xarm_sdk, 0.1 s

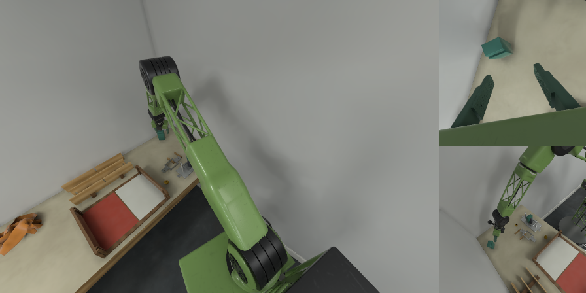R 1082 75 133, 39 -1 -92, -47 -86 -19, 76. Camera 12 153 882, 63 -36 -69, -50 -87 0
arm.set_servo_cartesian([1081.9, 74.8, 132.8, -168.0, -20.1, -32.5])
arm.set_gripper_position(620)

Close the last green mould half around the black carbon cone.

arm.set_servo_cartesian([1121.3, 84.3, 124.3, -173.4, -23.9, -28.2])
